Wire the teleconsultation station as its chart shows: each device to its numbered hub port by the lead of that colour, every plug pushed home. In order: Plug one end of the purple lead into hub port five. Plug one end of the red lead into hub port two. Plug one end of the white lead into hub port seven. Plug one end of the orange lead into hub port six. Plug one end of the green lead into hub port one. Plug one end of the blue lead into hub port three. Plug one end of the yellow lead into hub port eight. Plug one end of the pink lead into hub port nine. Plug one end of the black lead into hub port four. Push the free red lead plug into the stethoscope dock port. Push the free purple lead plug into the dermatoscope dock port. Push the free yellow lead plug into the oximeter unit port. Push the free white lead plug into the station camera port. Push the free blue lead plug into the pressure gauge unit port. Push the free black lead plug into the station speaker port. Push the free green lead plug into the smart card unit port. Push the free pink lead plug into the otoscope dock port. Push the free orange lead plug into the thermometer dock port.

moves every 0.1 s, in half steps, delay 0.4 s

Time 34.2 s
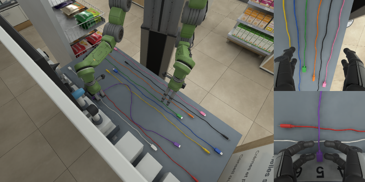C558 R443696361500600500573500431022t519481631i518519630m482519631r482481631e471637433 L557688360500600500563500578126t518574647i518426647m482426647r482574647e576650431

R498488517500538500500
R500492518502538499500
R498496520502538499500
R498498520500540500500
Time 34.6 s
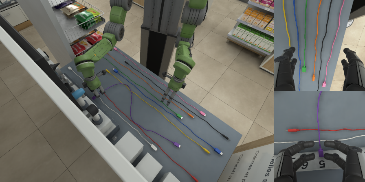C558 R444689364500600499565500424022t519481631i518519630m482519631r482481631e472637435 L557688360500600500563500578126t518574647i518426647m482426647r482574647e576650431

R499498521500540500500
R499498524501538502500
R498498523501538502500
R499502521500538500500
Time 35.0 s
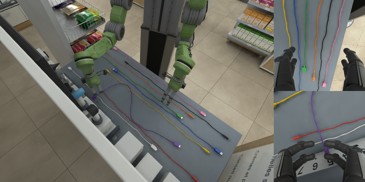C558 R443688367500600500541500409022t519481631i518519630m482519631r482481631e473638438 L557688360500600500563500578126t518574647i518426647m482426647r482574647e576650431

R498504520500538500500
R497506518500538500500
R497510518500538500500
R497510518500538500500
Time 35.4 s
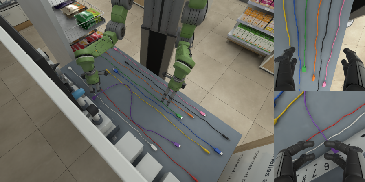C558 R443687372499600500514500401022t519481631i518519630m482519631r482481631e474639441 L557688360500600500563500578126t518574647i518426647m482426647r482574647e576650431

R496510517500538500500
R496510517500538500500
R497510518500538500500
R497510518500538500500
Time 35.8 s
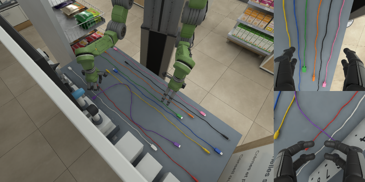C558 R442689375500600500485500401022t519481631i518519630m482519631r482481631e474641444 L557688360500600500563500578126t518574647i518426647m482426647r482574647e576650431

R496510517500538500500
R494510518500538500500
R496510517500536500500
R497506515500530500500
